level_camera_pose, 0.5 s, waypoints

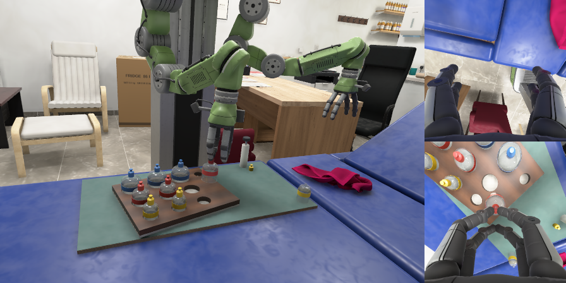R 38 296 700, -5 100 -6, 23 6 97, 3, tips 19 -8 146, 18 11 146, -18 5 146, -18 -5 146. L 545 248 1116, 0 100 0, -84 0 -54, 126, tips 18 74 147, 18 -74 147, -18 -74 147, -18 74 147. Base. Camera 1134, 3 34 94, 100 -7 0
R510574425495600494523506597003t500500500i500500500m500500500r500500500 L636562529500600500416500446126t500500500i500500500m500500500r500500500 B500500500

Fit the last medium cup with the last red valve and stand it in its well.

R499580424491599490522511597000t500512494i500480491m500483491r500517491
